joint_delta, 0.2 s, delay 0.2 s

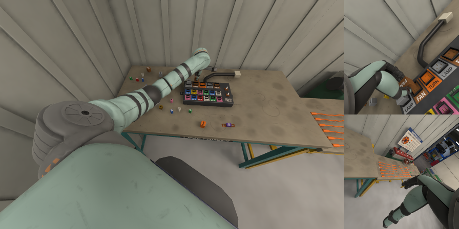R joints 110 123 -88 121 -121 93 -161, 357 -473 377, 0 0 -100, 91 -42 0, 81, tips 13 -10 103, 18 89 104, 3 90 105. L joints 51 24 -18 66 38 -97 78, 644 265 98, 0 0 -100, -87 -49 0, 18, tips 14 -22 104, 17 -54 105, 4 -53 105. Torso joints 338. Base. Camera 73 40 575, 44 33 -83, 57 -82 -3

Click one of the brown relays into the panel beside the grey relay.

L494506482484494547459486t502479493i500514495m500508497 B500500500
